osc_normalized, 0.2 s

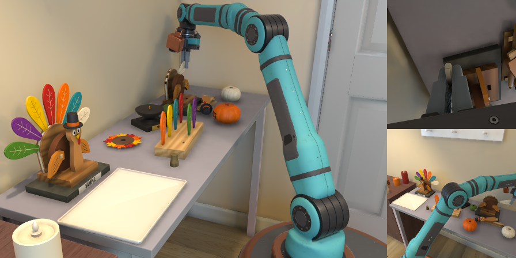R 699 -559 142, -1 21 -98, -100 4 2, 4. Base. Camera 109 1137 556, 28 -88 -37, -95 -31 2

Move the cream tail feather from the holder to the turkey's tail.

[-0.012, 0.011, 0.002, 0.000, 0.002, -0.004, 1.00, 0.000, 0.000, 0.000]
